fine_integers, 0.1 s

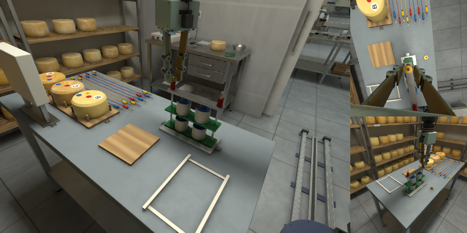R 889 186 248, 0 0 -100, -28 -96 0, 38. Base. Camera 529 717 496, 45 -70 -56, -82 -57 6
88903,18564,24829,-31095,4462,-32,3819,0,0,0

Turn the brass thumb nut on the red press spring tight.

88903,18564,24829,-31389,-1142,-31,3822,1,-15,0
